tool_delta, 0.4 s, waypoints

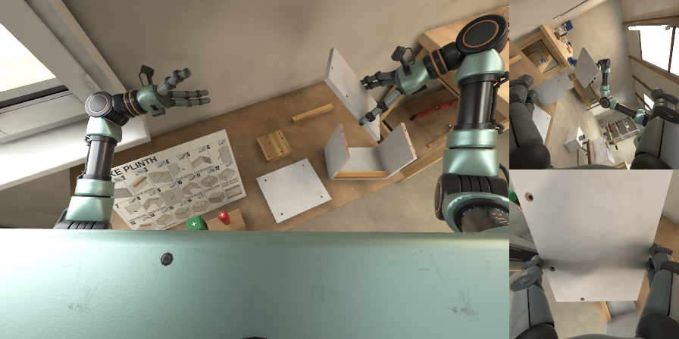R 304 454 422, -63 78 5, 28 16 95, 126, tips 0 -81 142, 12 81 142, -12 81 142. L -136 388 409, 97 -12 22, 0 -87 -49, 126, tips 0 90 136, 12 -88 137, -12 -88 137. Base. Camera 821, 0 91 42, 100 0 0

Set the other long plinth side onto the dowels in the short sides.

R499501499500501500500t500539509i500469509m500470509 L500500502500500500500i500499500m500499500 B501499500
